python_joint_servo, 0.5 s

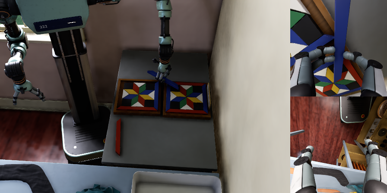R joints -27 3 135 3 -108 -88, 262 -243 170, 0 0 -100, 0 100 0, 126, tips 0 -75 146, 12 74 147, -12 74 147. L joints -57 75 97 64 -35 -40, 188 538 63, 0 0 -100, -61 80 0, 18, tips 0 19 130, 12 -16 131, -12 -16 130. Torso joints 884. Base. Camera 1434 125 1402, -64 15 -75, 24 97 -1
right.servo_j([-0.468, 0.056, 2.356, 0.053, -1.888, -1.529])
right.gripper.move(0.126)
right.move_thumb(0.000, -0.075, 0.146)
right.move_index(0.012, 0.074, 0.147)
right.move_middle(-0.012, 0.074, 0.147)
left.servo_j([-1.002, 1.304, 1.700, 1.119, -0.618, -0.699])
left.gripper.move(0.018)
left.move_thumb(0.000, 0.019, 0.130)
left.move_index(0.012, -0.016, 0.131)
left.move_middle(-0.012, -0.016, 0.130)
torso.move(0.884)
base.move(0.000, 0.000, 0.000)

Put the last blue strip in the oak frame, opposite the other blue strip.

right.servo_j([-0.468, 0.057, 2.356, 0.054, -1.888, -1.528])
left.servo_j([-0.778, 0.826, 1.996, 0.625, -1.112, -1.048])
left.gripper.move(0.003)
left.move_thumb(0.000, 0.013, 0.127)
left.move_index(0.012, -0.011, 0.129)
left.move_middle(-0.012, -0.012, 0.129)
